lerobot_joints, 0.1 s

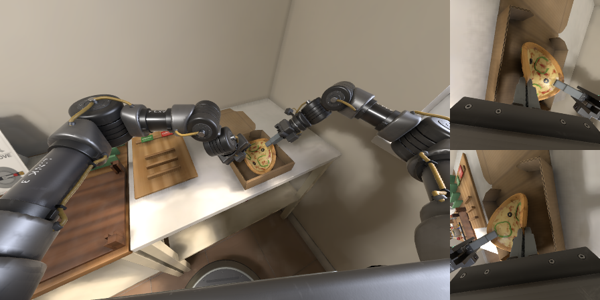R joints 80 48 -74 89 -69 20 -60, 575 -238 72, 5 63 -78, 26 -76 -60, 2. L joints 90 3 -93 102 -61 -31 25, 529 -114 70, 43 -46 -78, 26 -76 59, 2. Torso joints 689. Base. Head -5 47. Camera 130 -7 526, 68 -6 -73, -9 -100 0
{"right_j1.pos": 79.8, "right_j2.pos": 48.0, "right_j3.pos": -74.5, "right_j4.pos": 88.8, "right_j5.pos": -69.3, "right_j6.pos": 20.3, "right_j7.pos": -60.4, "right_grip.pos": 2, "left_j1.pos": 89.9, "left_j2.pos": 3.0, "left_j3.pos": -92.6, "left_j4.pos": 101.8, "left_j5.pos": -61.0, "left_j6.pos": -30.5, "left_j7.pos": 25.5, "left_grip.pos": 1, "t1.pos": 689.4, "forward.pos": 0.0, "left.pos": 0.0, "turn_left.pos": 0.0, "pan.pos": -5.1, "tilt.pos": 46.6}

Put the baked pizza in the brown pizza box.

{"right_j1.pos": 78.0, "right_j2.pos": 47.7, "right_j3.pos": -75.3, "right_j4.pos": 89.0, "right_j5.pos": -67.7, "right_j6.pos": 18.1, "right_j7.pos": -61.2, "right_grip.pos": 4, "left_j1.pos": 88.5, "left_j2.pos": 2.4, "left_j3.pos": -94.5, "left_j4.pos": 100.1, "left_j5.pos": -59.5, "left_j6.pos": -31.0, "left_j7.pos": 23.8, "left_grip.pos": 3, "t1.pos": 687.6, "forward.pos": 0.0, "left.pos": 0.0, "turn_left.pos": 0.0, "pan.pos": -5.2, "tilt.pos": 46.6}
